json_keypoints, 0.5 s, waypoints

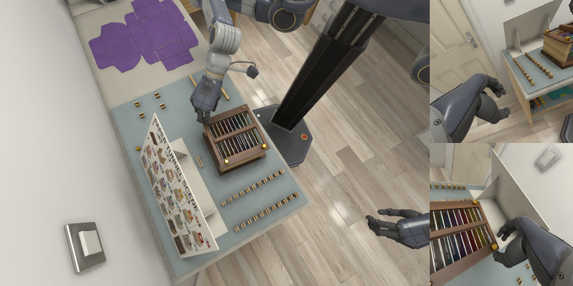R 419 -296 211, 1 0 -100, 100 -2 1, 30, tips 15 24 124, 24 70 125, 6 69 125, -10 40 66, -21 39 59. L 471 291 187, -10 -31 -95, -85 52 -8, 30, tips 14 -24 125, 23 -69 125, 6 -69 125, -10 -40 66, -21 -40 59. Base. Camera 684 -125 813, -28 -17 -94, -48 88 -1
{"right": {"points": [417.2, -296.8, 330.8, 393.7, -296.1, 210.4, 444.1, -296.9, 211.1], "thumb": [14.6, 23.9, 123.9], "index": [24.0, 69.8, 125.0], "middle": [6.1, 68.9, 125.0], "ring": [-9.8, 40.3, 66.4], "little": [-21.0, 39.4, 59.4]}, "left": {"points": [482.3, 327.8, 300.7, 449.5, 303.8, 185.1, 491.9, 278.0, 189.1], "thumb": [14.4, -24.2, 124.6], "index": [23.3, -68.7, 125.1], "middle": [6.4, -69.3, 125.2], "ring": [-9.7, -40.3, 65.7], "little": [-21.1, -39.5, 59.4]}, "base": [0.0, 0.0, 0.000]}

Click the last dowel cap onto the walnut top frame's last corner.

{"right": {"points": [480.5, -476.4, 288.5, 455.9, -477.4, 168.3, 506.6, -475.4, 168.6], "thumb": [14.7, 24.0, 123.9], "middle": [5.3, 68.4, 125.0], "ring": [-9.8, 40.2, 66.1], "little": [-20.7, 39.4, 59.5]}, "left": {"points": [482.4, 327.5, 301.1, 449.7, 303.5, 185.5, 491.8, 277.8, 189.6], "thumb": [14.6, -23.5, 124.6], "index": [23.3, -68.0, 125.1], "middle": [6.2, -68.9, 125.1], "little": [-20.8, -39.5, 59.5]}, "base": [0.0, -0.1, 0.000]}
